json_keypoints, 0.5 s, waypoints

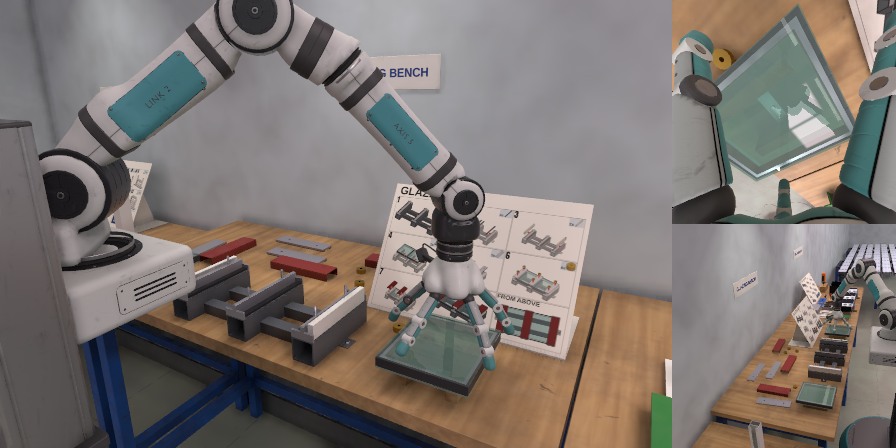R 423 -446 73, 0 0 -100, 1 -100 0, 158, tips 0 -109 136, 119 -38 123, 63 86 138, -62 86 138, -119 -38 123. Base. Camera -305 -687 512, 80 52 -30, 54 -84 -2
{"arm": {"points": [423.3, -446.3, 192.5, 422.3, -357.4, 72.4, 423.2, -535.5, 72.6], "thumb": [0.0, -109.1, 136.2], "index": [118.6, -38.4, 123.0], "middle": [62.5, 86.0, 138.0], "ring": [-62.1, 85.9, 137.8], "little": [-118.7, -38.5, 122.9]}, "base": [0.0, 0.0, 0.000]}

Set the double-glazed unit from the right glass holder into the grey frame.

{"arm": {"points": [422.4, -446.2, 182.3, 421.4, -357.4, 62.2, 422.3, -535.2, 62.4], "thumb": [0.0, -109.0, 135.4], "index": [118.7, -38.9, 123.1], "middle": [62.6, 86.3, 137.8], "ring": [-62.1, 86.0, 137.7], "little": [-119.0, -38.7, 123.0]}, "base": [0.0, -0.1, 0.000]}
